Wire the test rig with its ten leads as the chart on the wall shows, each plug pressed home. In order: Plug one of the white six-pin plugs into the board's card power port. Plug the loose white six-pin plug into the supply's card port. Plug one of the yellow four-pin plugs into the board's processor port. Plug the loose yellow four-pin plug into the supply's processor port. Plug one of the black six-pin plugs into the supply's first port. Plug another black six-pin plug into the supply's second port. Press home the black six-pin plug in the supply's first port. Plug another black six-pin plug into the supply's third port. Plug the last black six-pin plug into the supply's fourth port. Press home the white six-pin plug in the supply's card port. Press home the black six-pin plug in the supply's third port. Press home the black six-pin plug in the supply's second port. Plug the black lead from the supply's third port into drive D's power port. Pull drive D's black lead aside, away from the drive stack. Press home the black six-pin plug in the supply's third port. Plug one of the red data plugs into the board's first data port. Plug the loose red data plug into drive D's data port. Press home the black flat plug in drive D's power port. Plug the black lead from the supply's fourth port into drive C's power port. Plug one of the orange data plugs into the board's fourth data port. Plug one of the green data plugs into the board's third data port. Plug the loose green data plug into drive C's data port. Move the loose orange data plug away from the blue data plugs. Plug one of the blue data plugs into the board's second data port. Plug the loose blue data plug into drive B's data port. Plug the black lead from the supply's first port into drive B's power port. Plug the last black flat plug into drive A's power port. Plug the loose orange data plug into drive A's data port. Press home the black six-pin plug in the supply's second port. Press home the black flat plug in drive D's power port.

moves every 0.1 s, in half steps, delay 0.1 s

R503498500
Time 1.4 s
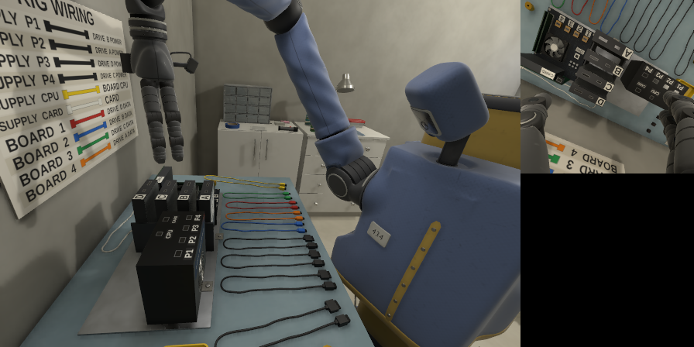C524 R447536372500600501550500414152t500408677i515590678m485590678e512457463

R503496500
R503490500e496496501
R504482499e496488501
R504476499e496480501
R504470499e496474501
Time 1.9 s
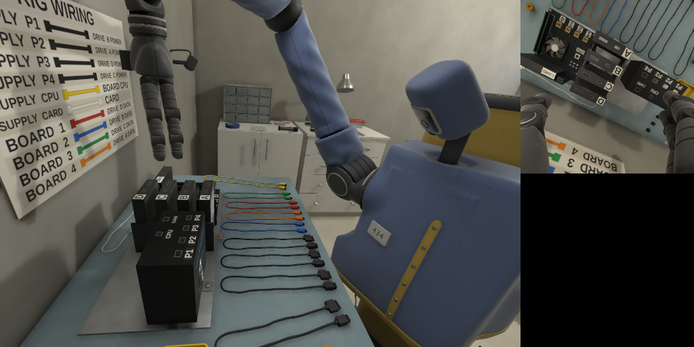C524 R447534372501600501550500414152t500408677i515590678m485590678e512456463

R503462500e494468500
R503456500e494464500
R503452500e499460499
R503446497e501456496
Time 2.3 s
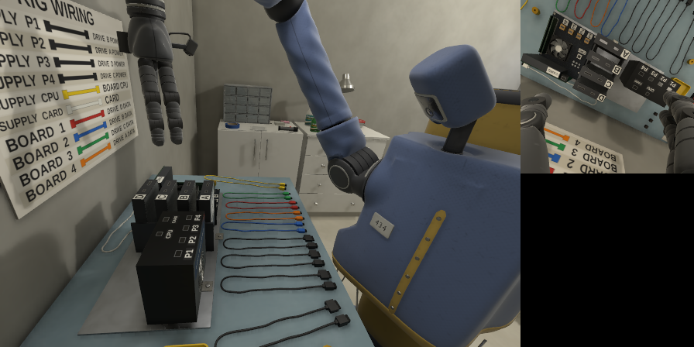C524 R447527372501600501550500414152t500408677i515590678m485590678e512449463

R503448497e499458496
R503454500e496460499
R503456500e496462501
R503454500e497460500
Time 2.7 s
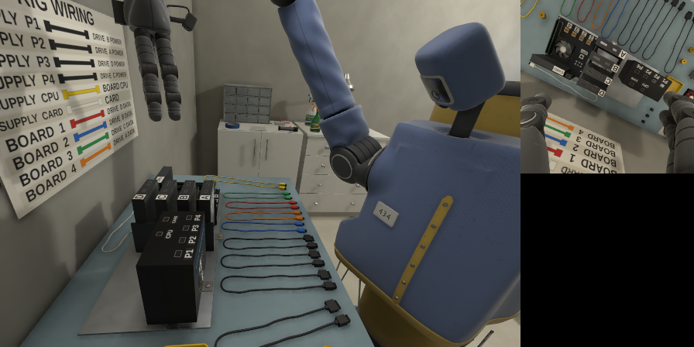C524 R447516372501600501550500414152t500408677i515590678m485590678e513439462

R504458499e494462500
R503458497e494462500
R503456497e494462500
R503456500e496462501
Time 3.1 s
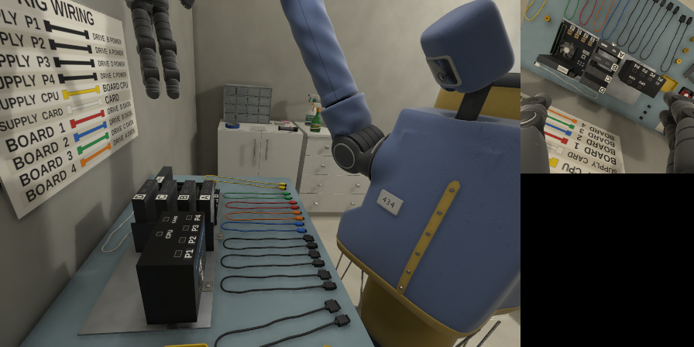C524 R447507372501600501550500414152t500408677i515590678m485590678e513430462

R503458500e494462503
R504456499e496460501
R504452499e496460499
R504454499e496462499
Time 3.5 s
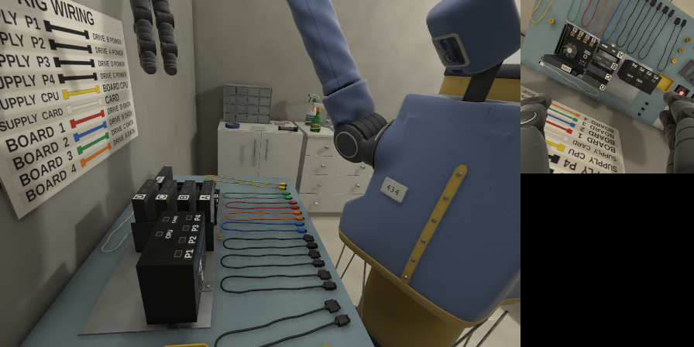C524 R447498372501600501550500414152t500408677i515590678m485590678e512421462

R503456500e496462501
R503458500e494462503
R504458499e493462501
R504456499e496460499
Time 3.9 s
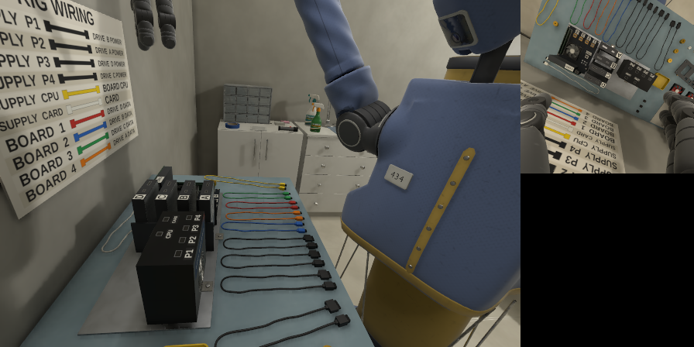C524 R447489372501600501550500414152t500408677i515590678m485590678e513412462

R504456499e497460500
R504456499e494462503
R503456500e494462500
R503456500e494462500
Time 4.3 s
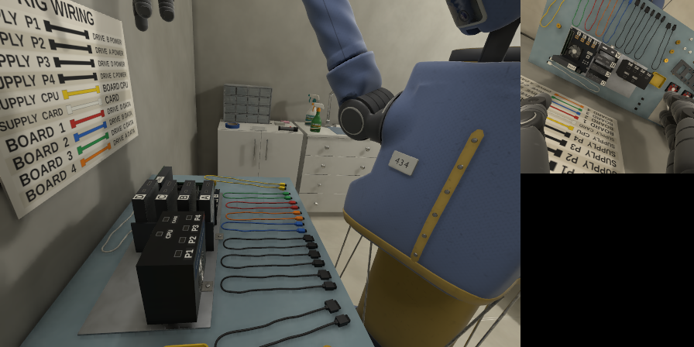C524 R447480372501600501550500414152t500408677i515590678m485590678e513403462

R504456499e494462500
R504454499e496460499
R504454499e496460499
R504456499e494460500
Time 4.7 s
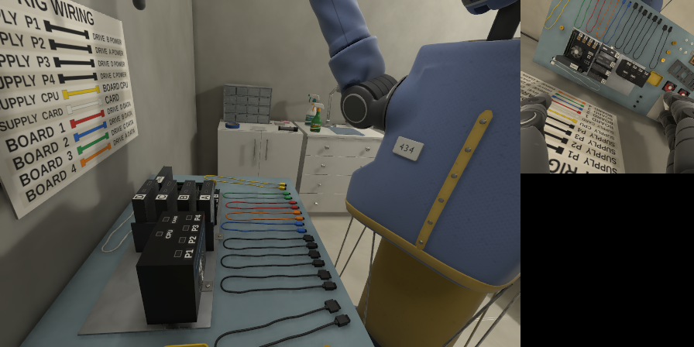C524 R447471372501600501550500414152t500408677i515590678m485590678e513394462

R504458499e493462501
R503456500e494462500
R503456500e496462501
R504456499e497460500
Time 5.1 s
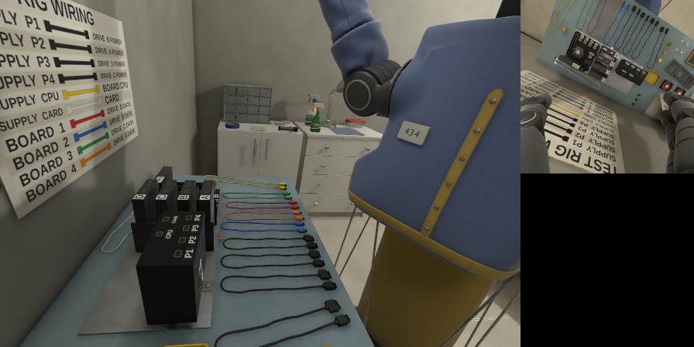C524 R447462372501600501550500414152t500408677i515590678m485590678e512385462

R504454499e496460499
R504456499e494462500
R504456499e494462500
R504458499e493462501
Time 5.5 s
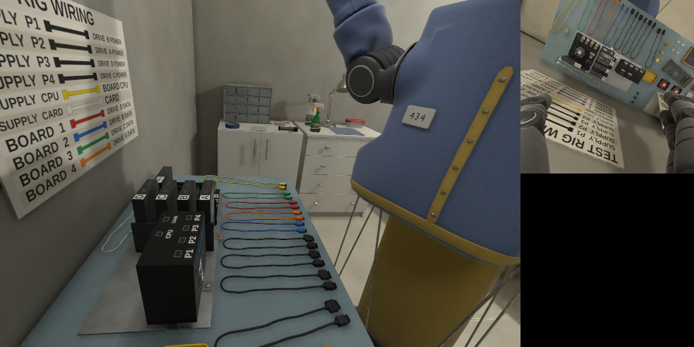C524 R447453372501600501550500414152t500408677i515590678m485590678e513376462

R504464499e490464504
R504472499e489470506
R503478500e491480503
R503484500e496490501
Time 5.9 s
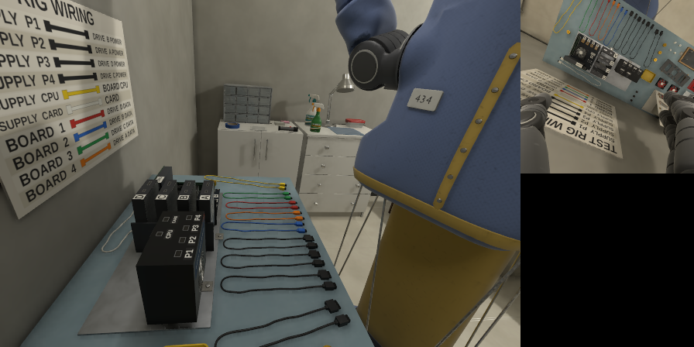C524 R447446372500600501550500414152t500408677i515590678m485590678e512368463

R504490499e497496500
hold
hold
hold
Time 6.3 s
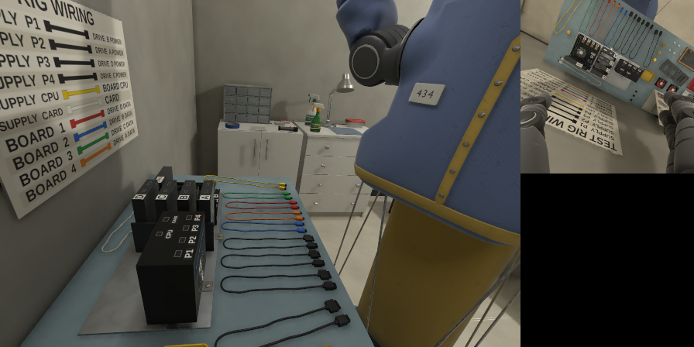C524 R447444372501600501550500414152t500408677i515590678m485590678e512366463

B499500502
B495502507
B489504516
B482506525
B476508533
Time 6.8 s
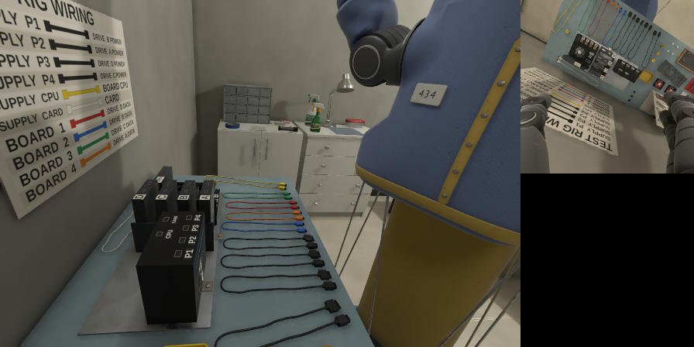C524 R449444368501600500552500415152t500408677i515590678m485590678e513366461

B471510542
B465511550
B460513557
B455514563
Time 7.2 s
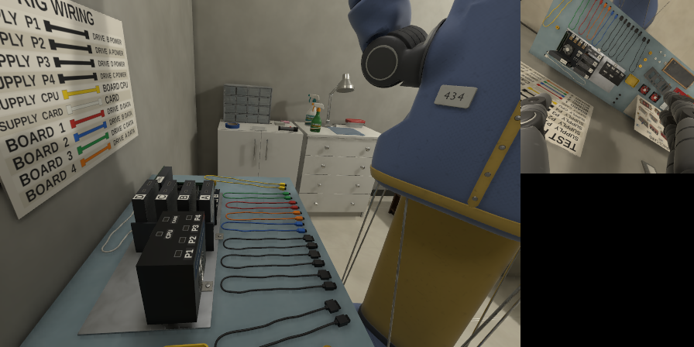C524 R467444350501600501562500422152t500408677i515590678m485590678e518366450

B451515568
B448516573
B445516577
B443516580
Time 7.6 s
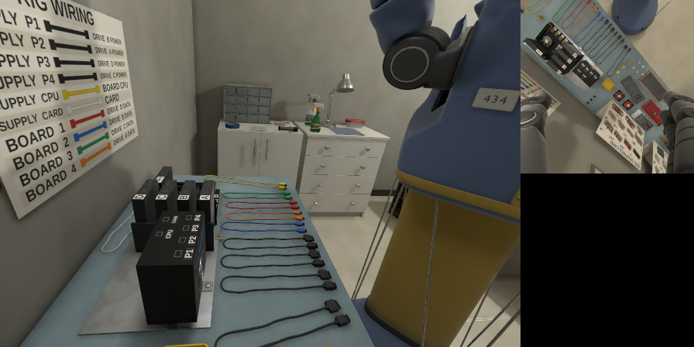C524 R499444325500600501577500436152t500408677i515590678m485590678e529366433

B442517582
B441517582
B441517582
B443517581
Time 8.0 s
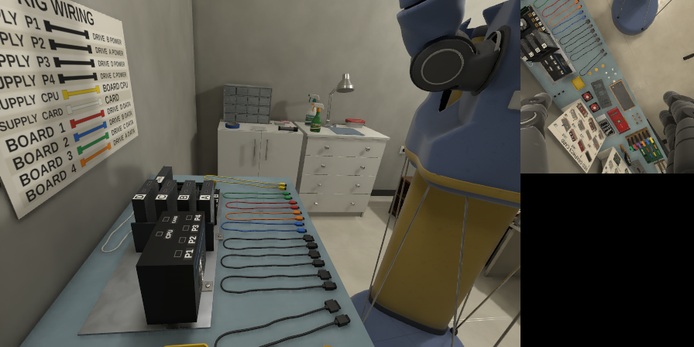C524 R544444304500600501590500457152t500408677i515590678m485590678e547366416

B444516578
B446516575
B450515571
B454514565
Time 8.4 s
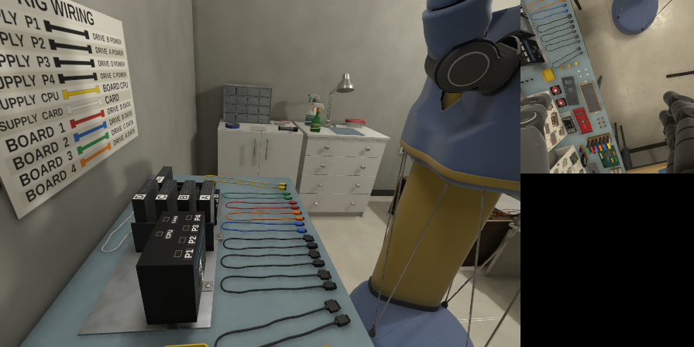C524 R591444295500600501598500479152t500408677i515590678m485590678e567366404

B458513559
B463512552
B468510545
B474508537
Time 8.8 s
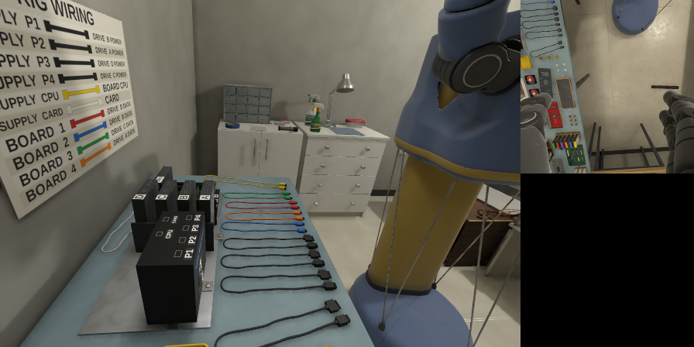C524 R627444295500600501600501497152t500408677i515590678m485590678e585366398

B480507528
B486505519
B492502511
hold
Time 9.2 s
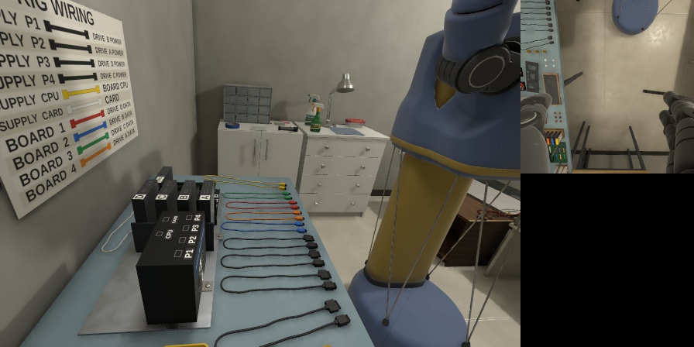C524 R645444298499600501600500506152t500408677i515590678m485590678e594366396

hold
hold
hold
hold
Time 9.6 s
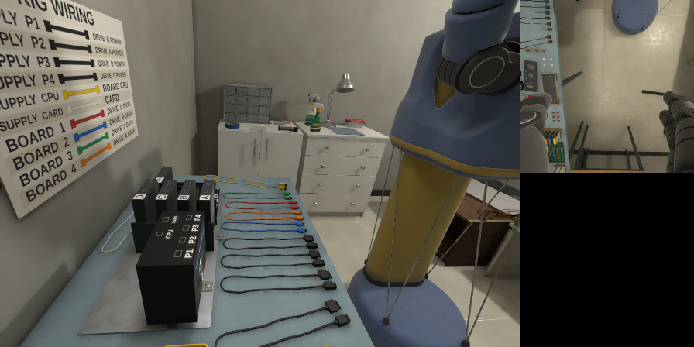C524 R646444298500600501600500507152t500408677i515590678m485590678e594366396

R509510486502494487500
R513526465502488473500
R509532455503486466500
R506524455502488465500
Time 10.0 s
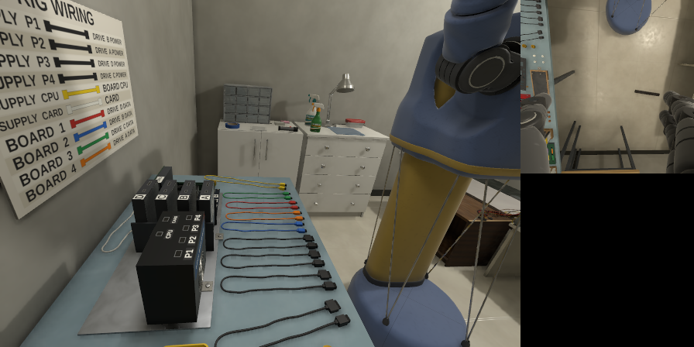C524 R648447295509600502599491511152t500408677i515590678m485590678e588370393

R505514459502490465500
R502506465500490466500
R496500465499490465500
R488494462499490465500e442562475
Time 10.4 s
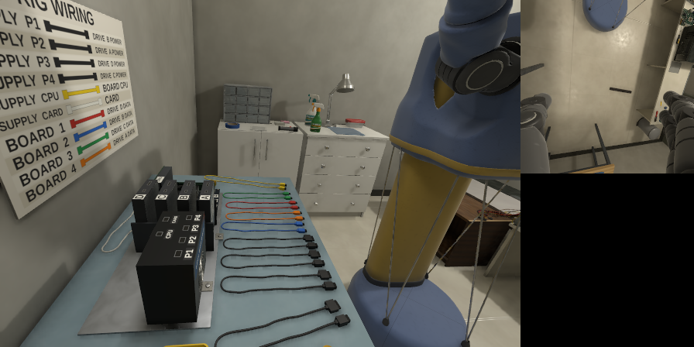C524 R649451285533594506592467519152t500408677i515590678m485590678e575383385

R481490460500490463500
R482484462499490465500
R481478463496492465500e449576468
R478472466495492463500
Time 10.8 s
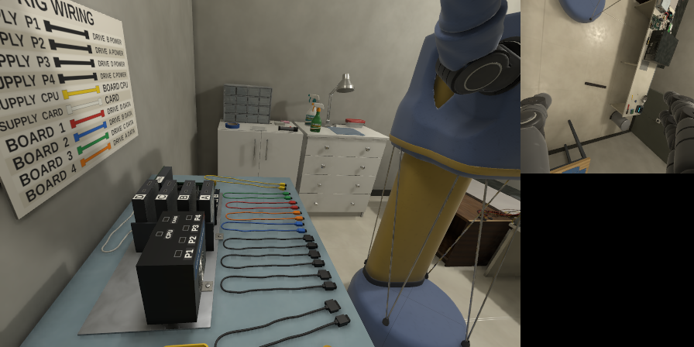C524 R646449276555583510579444525152t500408677i515590678m485590678e565395380

R475472469495492463500
R473468470495492466500
R473466470493492465500
R472464471492494466500
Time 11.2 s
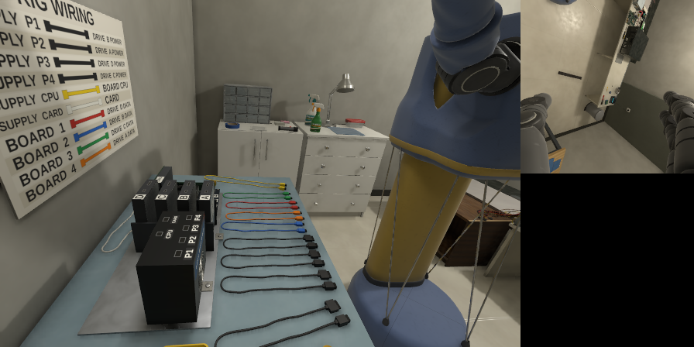C524 R641443269574566511561427532152t500408677i515590678m485590678e556408375

R466466474491494465500
R462464475491492465500
R459466475489494466500
R461466477486494466500
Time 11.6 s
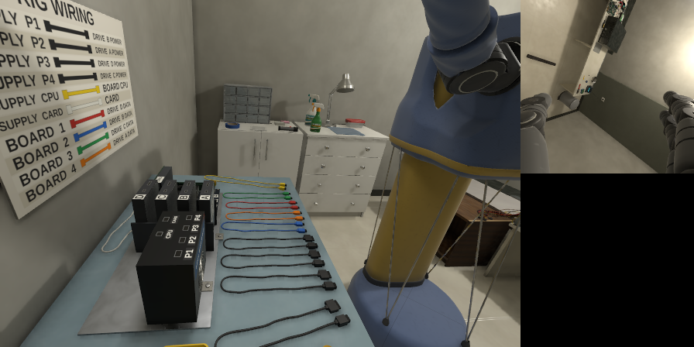C524 R633435262588547513538417540152t500408677i515590678m485590678e550421372

R455468480486496466500
R454466481486496466500
R452468482483498466500
R451468484482498467500
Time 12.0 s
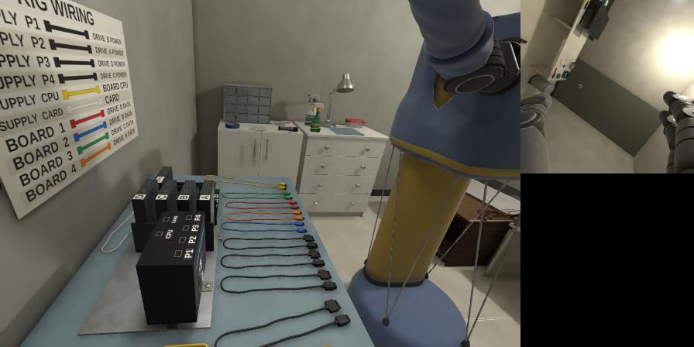C524 R624428257596526513516415550152t500408677i515590678m485590678e544435368

R446470485482500467500
R449470485482500467500
R448470487481502469500
R449470488479504470500
